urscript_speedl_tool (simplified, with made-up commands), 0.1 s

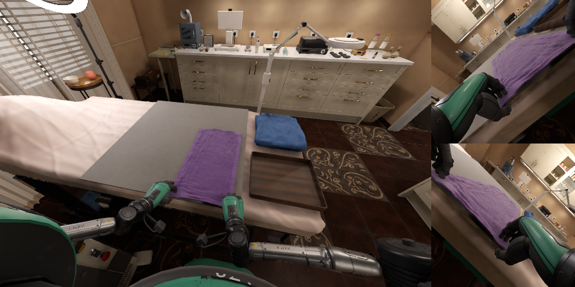R 44 608 244, 3 93 36, -5 -35 93, 25, tips 15 27 124, 21 67 126, 4 67 126, -13 68 121, -28 70 109. L -199 608 296, 13 93 33, -34 36 -87, 25, tips 15 -27 125, 21 -67 125, 4 -67 125, -12 -68 122, -28 -70 109. Base. Head 10 42. Camera 1402, 0 70 72, 100 1 0

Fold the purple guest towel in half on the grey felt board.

right: speedl(in_tool([0.000, 0.000, 0.000, 0.00, 0.00, 0.00]), a=5)
right: rq_move(188)
right: set_thumb([0.000, 0.000, 0.000])
right: set_index([0.000, 0.000, 0.000])
right: set_middle([0.000, 0.000, 0.000])
right: set_ring([0.000, 0.000, 0.000])
right: set_little([0.000, 0.000, 0.000])
left: speedl(in_tool([-0.001, 0.001, 0.006, 0.00, 0.00, 0.00]), a=5)
left: rq_move(188)
left: set_thumb([0.000, 0.000, 0.000])
left: set_index([0.000, 0.000, 0.000])
left: set_middle([0.000, 0.000, 0.000])
left: set_ring([0.000, 0.000, 0.000])
left: set_little([0.000, 0.000, 0.000])
set_base([0.000, 0.000, 0.00])
set_head([0.00, 0.00])
